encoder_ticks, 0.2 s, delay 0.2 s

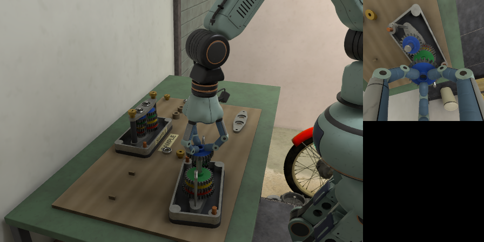R joints -41 33 103 -7 37 -83, 378 339 932, 4 3 -100, -63 78 0, 19, tips 0 -17 132, 14 9 132, -16 10 132. Torso joints 303. Base. Camera 197 990 1353, 30 -84 -45, -94 -33 -1
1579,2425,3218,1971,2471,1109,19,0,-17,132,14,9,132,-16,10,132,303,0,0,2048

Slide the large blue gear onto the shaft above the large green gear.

1577,2444,3225,1956,2441,1119,5,0,1,118,-9,-5,110,10,-4,108,303,0,0,2048
